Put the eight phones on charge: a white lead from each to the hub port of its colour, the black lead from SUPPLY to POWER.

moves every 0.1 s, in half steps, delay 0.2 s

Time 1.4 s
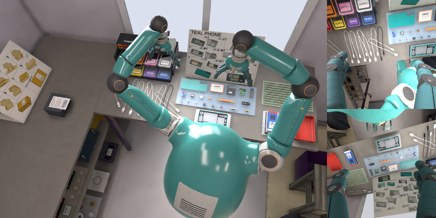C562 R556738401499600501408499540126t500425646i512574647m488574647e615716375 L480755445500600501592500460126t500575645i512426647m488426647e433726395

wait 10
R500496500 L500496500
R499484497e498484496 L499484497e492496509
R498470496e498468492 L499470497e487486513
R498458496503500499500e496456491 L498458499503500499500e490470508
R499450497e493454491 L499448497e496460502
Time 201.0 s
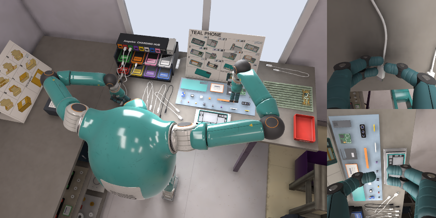C562 R566793414500600500480500402018t500482629i512517630m488517631e582731341 L408837437503600500595497469004t500513628i512495631m488487631e334759426

L514502492501520503500
L508502495501500503500
L499504497502482504500
L497506498503464507500
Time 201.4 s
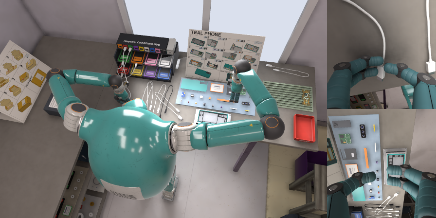C562 R566794414500600500480500402018t500482629i512517630m488517631e582731341 L412838434500600500587500450004t500513628i512495631m488487631e340760430

L497508498504452509500
L497508498503444511500
L497508498501442510500
L496506500501448510500
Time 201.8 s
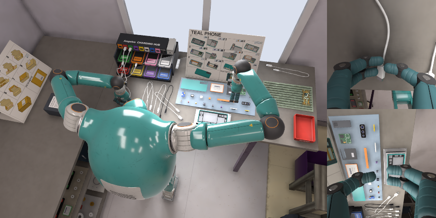C562 R566794414500600500480500402018t500482629i512517630m488517631e582731341 L411839434494600502597506477004t500513628i512495631m488487631e342763431

L496506500500458507500
L498506499500470504500
L498504499500478504500
L498502499
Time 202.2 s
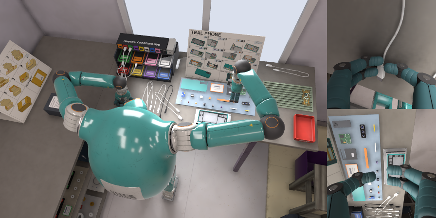C562 R566794414500600500480500402018t500482629i512517630m488517631e582731341 L410840434488599499598512513004t500513628i512495631m488487631e345767431

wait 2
Lt500491495i500508494m500508495
Lt500498499i500498498m500502498
Lt500507502i500488499m500495499
Lt500509501i500487499m500492499
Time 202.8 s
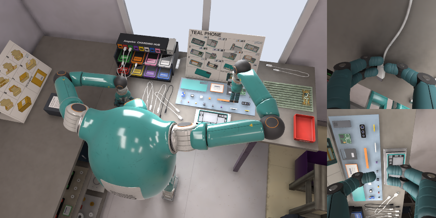C562 R566794414500600500480500402018t500482629i512517630m488517631e583731341 L410841434487599498597514520004t500513628i512495631m488487631e345768431

Lt500511501i500485500m500492500
Lt500506500i500491500
Lt500502500m500498500
Li500499500
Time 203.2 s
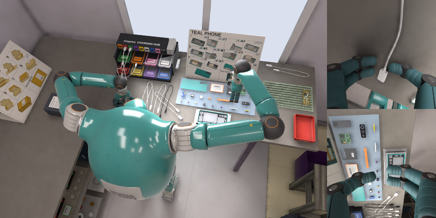C562 R566794414500600500480500402018t500482629i512517630m488517631e582731341 L410841433486599498597514520024t500522629i512482630m488480630e345768431

hold
hold
hold
hold
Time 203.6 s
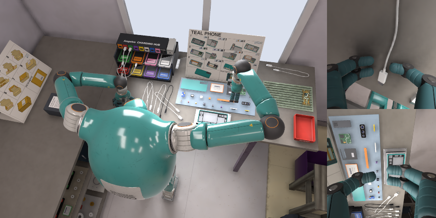C562 R566793414500600500480500402018t500482629i512517630m488517631e582731341 L410841433486599498597514520026t500523629i512479630m488479630e345768431

L501502498500500496500
L503504495498504487500
L504506493497508482500
L503506495497508482500
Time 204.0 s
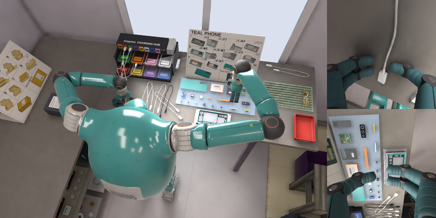C562 R566794414500600500480500402018t500482629i512517630m488517631e582731341 L410841433489599498597511519026t500522629i512479630m488479630e344768431

L501504494498504487500
L500502496500502493500
Li500500501
hold
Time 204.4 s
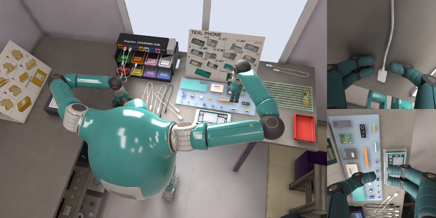C562 R566793414500600500480500402018t500482629i512517630m488517631e582731341 L411842432500600496599501515026t500522629i512479630m488479630e339767427

hold
L500490500500502500500t500504500i500495501m500496500
L498478499499504502500i500494501
L489474491499506502500t500503500i500496500e490474501
L481478482498510499500
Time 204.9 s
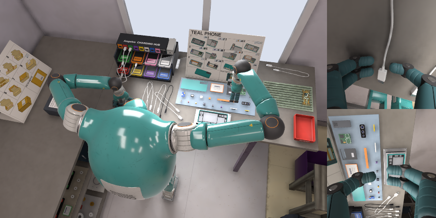C562 R566794414500600500480500402018t500482629i512517630m488517631e583731341 L411841432501600496599500514027t500523629i512479631m488478630e338767427

L484494484498508499500
L492510490500504500500
L499514497
L503510499
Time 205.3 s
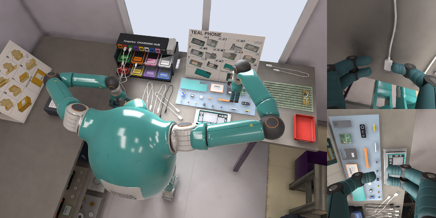C562 R566793414500600500480500402018t500482629i512517630m488517631e583731341 L408837429500600496600500508034t500526629i512475631m488475630e336763426

L504508500
L504506500
hold
hold
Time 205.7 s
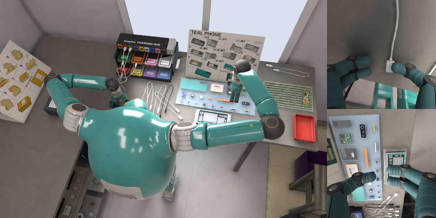C562 R566794414500600500480500402018t500482629i512517630m488517631e583731341 L408840429500600496600500508034t500526629i512475631m488475630e336764426

hold
L518502501t500493500i500505500m500505500
L533502503500498500500
L523510504i500505500
L503516502500502500500i500505500m500505500
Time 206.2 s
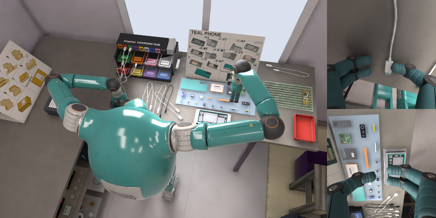C562 R566793414500600500480500402018t500482629i512517630m488517631e582731341 L410840429500600496600500508032t500524629i512475631m488476630e337765427

L497514498i500505500m500505500
Lt500499500i500505500
Lt500498500i500504501m500505500
Lt500497500i500504501m500505500
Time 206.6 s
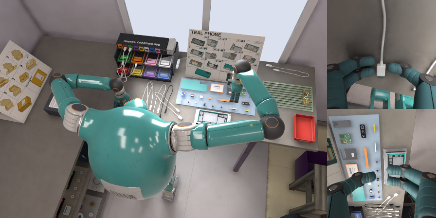C562 R566793414500600500480500402018t500482629i512517630m488517631e583731341 L413842429500600496600500507020t500519629i512482630m488482630e340768428

Li500504501
Lt500497500m500505500
Lt500502501i500504501m500499500
Li500504501m500499500
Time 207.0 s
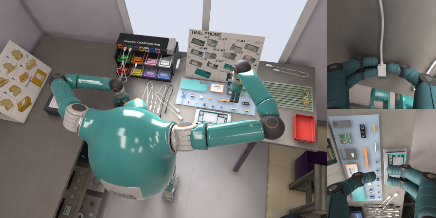C562 R566794414500600500480500402018t500482629i512517630m488517631e583731341 L413842429500600496600500507013t500516629i512487629m488487630e340768428

hold
Li500504501
Li500504501
L501502498t500498500i500500501m500501500
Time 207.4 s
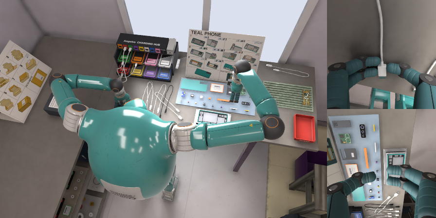C562 R566794414500600500480500402018t500482629i512517630m488517631e582731341 L413842429500600496600500507011t500517629i512491629m488486630e340768428

L501492498t500492497i500503498m500506497
L500482500t500487494i500506496m500510495
L499476502t500487493i500509495m500511495
L500476500t500488493
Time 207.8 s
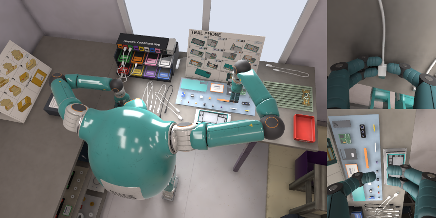C562 R566794414500600500480500402018t500482629i512517630m488517631e583731341 L413842429500600496600500507010t500516629i512492630m488487630e340767428

L500486500
hold
Lt500488494i500510495
hold
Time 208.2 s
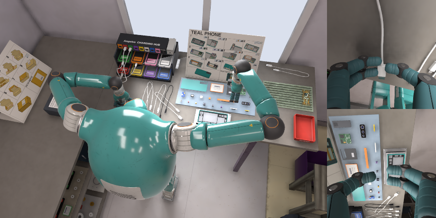C562 R566793414500600500480500402018t500482629i512517630m488517631e583731341 L413837429500600496600500507007t500514628i512492630m488487630e339765428

L499498502
L488492509499492502500
L473482521499480502500t500488493m500512494
L456468534501462503500
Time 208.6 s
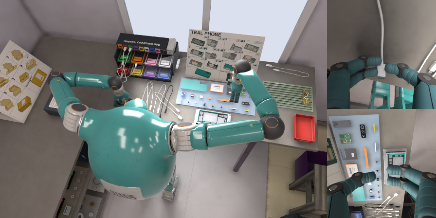C562 R566793414500600500480500402018t500482629i512517630m488517631e582731341 L413837429500600496600500507007t500514629i512492630m488487631e339765428

L442460542500446504500
L438458545497436505500
L443458545497432505500
L453458547497430505500
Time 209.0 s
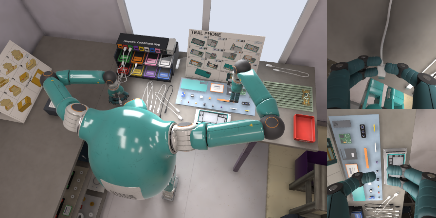C562 R566793414500600500480500402018t500482629i512517630m488517631e582731341 L404830436499600495594502534007t500513629i512492631m488487631e332758424

L464460548498430503500e486464489
L475460553498430503500
L486460555495430504500
L495462555495430504500
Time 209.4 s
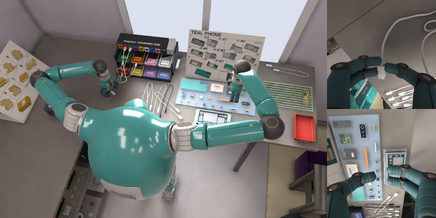C562 R566794414500600500480500402018t500482629i512517630m488517631e583731341 L393821446500600493563505577007t500513629i512492631m488487631e326749420

L503464553496432502500
L508462553497430501500
L508464553497430501500
L508466556497430501500
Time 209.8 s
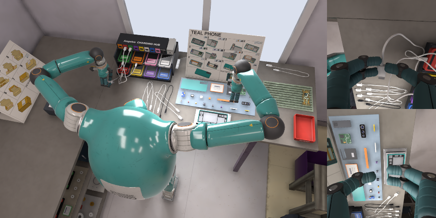C562 R566793414500600500480500402018t500482629i512517630m488517631e582731341 L392812458503599490515509598007t500513629i512492631m488487631e328747422

L510468557496430500500
L510472562497430498500
L511478567497430498500
L513490571497430498500
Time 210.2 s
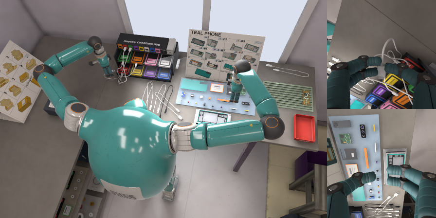C562 R566793414500600500480500402018t500482629i512517630m488517631e582731341 L394804470509599490463512592007t500513629i512492631m488487631e333746426

L515500576498430499500
L515510584499432497500
L518516587499436497500
L518520583501450498500
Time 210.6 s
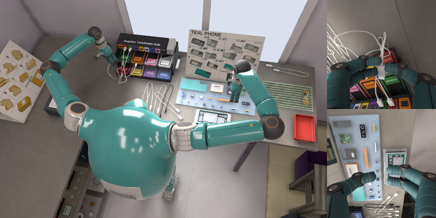C562 R566793414500600500480500402018t500482629i512517630m488517631e582731341 L397801486515599494421516560007t500513629i512492631m488487631e340747432

L517516573503468499500
L514514555503484499500
L511510537
L505506519
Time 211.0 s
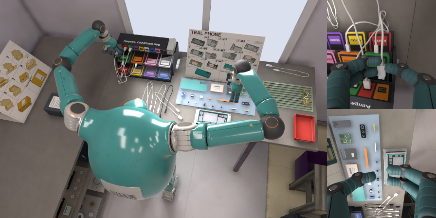C562 R566794414500600500480500402018t500482629i512517630m488517631e582731341 L401805504519598499405518526007t500513629i512492631m488487631e353750439

L501500505
hold
hold
L502502508498502496500
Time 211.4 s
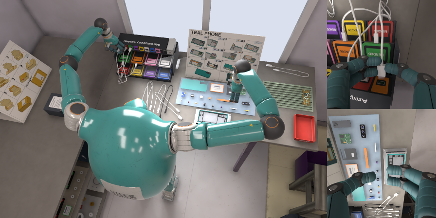C562 R566793414500600500480500402018t500482629i512517630m488517631e582731341 L402806509519598501405518524007t500513629i512492631m488487631e359750441

L503502518497502493500
L506500517
L504500512
L503500511
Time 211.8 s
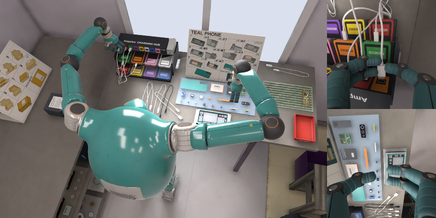C562 R566793414500600500480500402018t500482629i512517630m488517631e582731341 L403806511522598499405521525007t500513629i512492630m488487631e361751442

L503500514501500503500
L504500516
L504500516
L504500516501500503500
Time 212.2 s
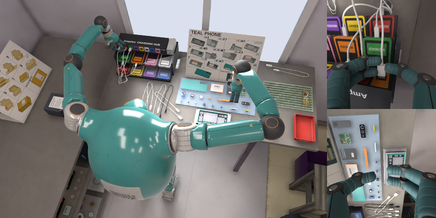C562 R566793414500600500480500402018t500482629i512517630m488517631e582731341 L403806513521598499405521525007t500514629i512492630m488487631e365750443

L506500517502500504500
hold
L504500516t500487493i500511494
hold
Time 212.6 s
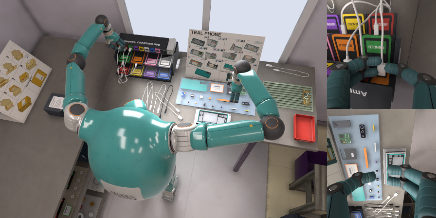C562 R566793413500600500480500402018t500482629i512517630m488517631e582731341 L403806514520598499405519525007t500514629i512492630m488487631e369750444

hold
L502502508t500489493i500509494m500511494
L499502502t500495497i500501497m500504497
L500502500t500503500i500493500m500497499
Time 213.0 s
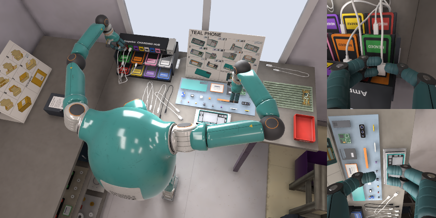C562 R566793413500600500480500402018t500482629i512517630m488517631e582731341 L403806514519598500405519525006t500513629i512492631m488487631e369750444

L501498498t500506501i500490500m500495500
L500484493t500507501i500490501m500494500
L500468481498502499500
L515460455500510500500t500502500i500497500m500498500
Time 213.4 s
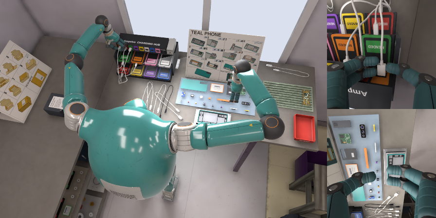C562 R566794414500600500480500402018t500482629i512517630m488517631e583731341 L403806514519598500405519525015t500517629i512486630m488484630e366750444

L533462429500522500500
L546472416499542502500t500499500i500501500m500501500
L551482414500562504500
L550486420501570503500
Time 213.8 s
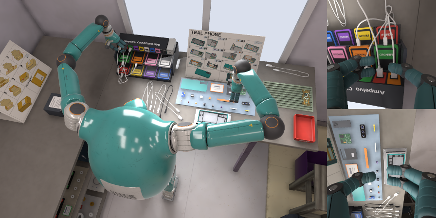C562 R566793414500600500480500402018t500482629i512517630m488517631e582731341 L408797502519598498409518537022t500520629i512481630m488481631e358747441

L546488427501572503500
L542490434501572503500
L538494436501572503500
L537500438502572501500e512494503
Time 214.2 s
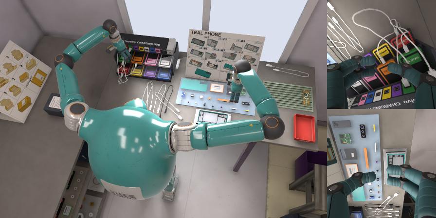C562 R566794414500600500480500402018t500482629i512517630m488517631e583731341 L418795485513599491439515578021t500520630i512482631m488482630e355745440

L535508442502572501500
L531516444504572500500
L527526444503572499500
L523530446503572499500
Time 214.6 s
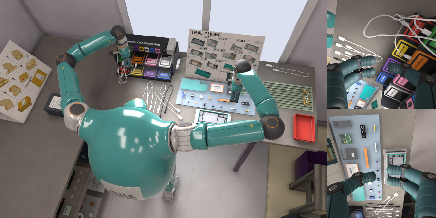C562 R566793414500600500480500402018t500482629i512517630m488517631e582731341 L426795471505599489489512599021t500520630i512482631m488482630e358744441

L521536450504570498500
L523540451504570498500
L523540451504572498500
L521540450504572498500
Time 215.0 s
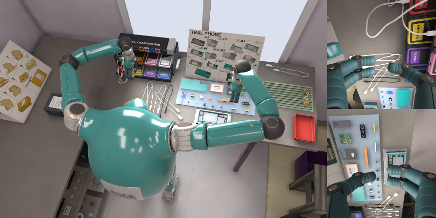C562 R566794414500600500480500402018t500482629i512517630m488517631e583731341 L431803460500600491543509590020t500520630i512482631m488482630e360748442

L520542447502570497500
L522544443503572495500
L523546442503572495500
L524548440501570494500
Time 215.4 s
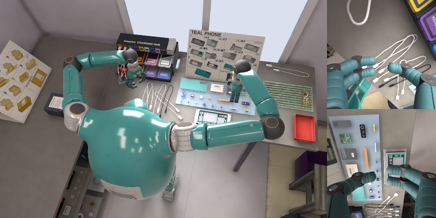C562 R566794414500600500480500402018t500482629i512517630m488517631e583731341 L436812448497600494584505555020t500520630i512482631m488482630e363753442

L524552440500568496500
L521556445500560496500
L518556455500550496500
L511546474499534497500
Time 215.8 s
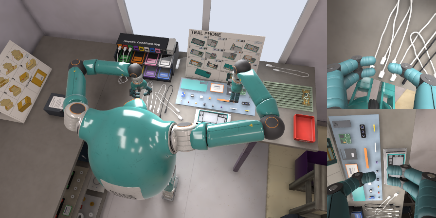C562 R566793414500600500480500402018t500482629i512517630m488517631e583731341 L441823435498600497600502505020t500520630i512482631m488482630e367760442

L504534489499520497500
L502520497501510498500
hold
hold
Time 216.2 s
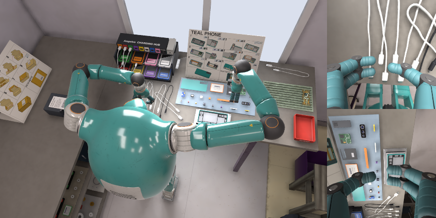C562 R566794414500600500480500402018t500482629i512517630m488517631e583731341 L443833430500600497598500482020t500520630i512482631m488482630e370766442

hold
L497516498t500499500i500501500m500501500
L494532494500502500500t500495497i500504498m500504498
L495538492t500499499i500501499m500501499
L499532497500502500500t500494497i500505498m500505498
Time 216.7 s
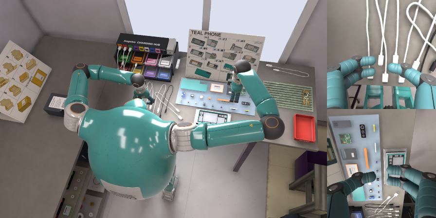C562 R566793414500600500480500402018t500482629i512517630m488517631e583731341 L443834430500600498598500481020t500519630i512482631m488482630e370767441

L500518500t500499501i500501501m500501501
L500506500t500498500i500502500m500502500
Lt500501502i500499501m500499501
hold
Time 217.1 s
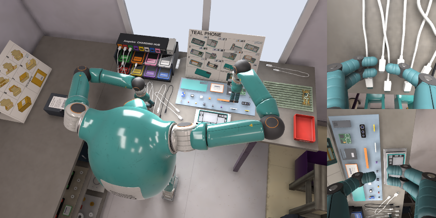C562 R566794414500600500480500402018t500482629i512517630m488517631e583731341 L442841429499600497598500480012t500515627i512486629m488486629e370771440

Lt500498501i500503501m500503501
Lt500496501i500504501m500504501
Lt500495500
Lt500496500i500505500m500505500
Lt500501500i500501500m500501500
Lt500498498i500503498m500503498
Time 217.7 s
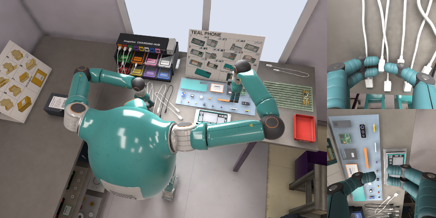C562 R566794414500600500480500402018t500482629i512517630m488517631e583731341 L442841429499600497598500480007t500512630i512488631m488488631e370771440

Lt500497498i500504498m500503498
Lt500496498
Li500504498m500504498
Lt500495497
Li500505498
hold
L497500501500502500500t500494496i500506497m500505497
L485494505500510500500
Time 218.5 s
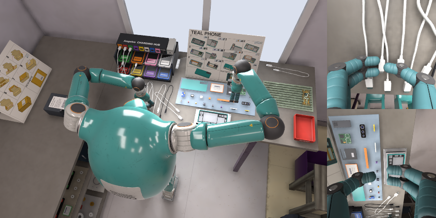C562 R566794414500600500480500402018t500482629i512517630m488517631e583731341 L442841429499600498598500480006t500512630i512489631m488489631e370771440

L466488510500520500500
L437490520500538500500
L412498527500556500500
L407500526498560499500
